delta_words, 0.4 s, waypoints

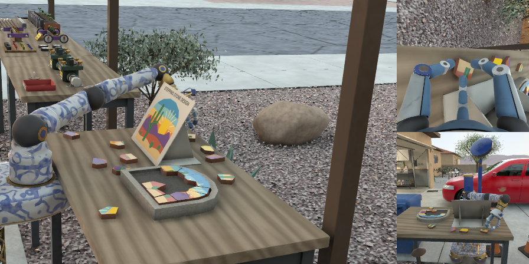R 3 657 2188, 54 78 -33, -10 -33 -94, 36, tips 0 -26 147, 22 13 146, -22 13 147. Base. Camera 709, 2 30 95, 100 -6 0

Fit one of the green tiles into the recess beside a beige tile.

R right 27 down 3 near 36 tipnear 5 cw 3 tipright 9 close 1t500500500i500500500m500500499 B500500500
